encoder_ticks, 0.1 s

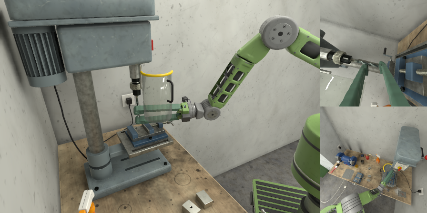R joints 88 56 98 -24 -65 78, 213 -863 294, 39 -92 -3, -36 -13 -92, 45. Torso joints 146. Camera 919 -515 712, -85 -30 -44, -32 95 -2
3051,2685,3165,1778,1314,2932,45,146

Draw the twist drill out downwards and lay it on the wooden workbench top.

3051,2684,3166,1778,1319,2912,39,146
